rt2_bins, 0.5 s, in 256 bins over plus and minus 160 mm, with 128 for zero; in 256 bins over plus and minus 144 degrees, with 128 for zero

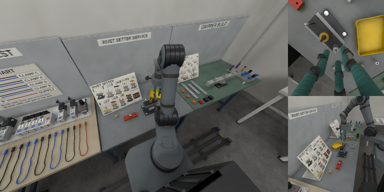R 490 -186 196, 0 0 -100, 100 1 0, 33. Camera 12 138 823, 60 -26 -75, -40 -92 0

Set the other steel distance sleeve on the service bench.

0 128 128 93 128 128 128 189
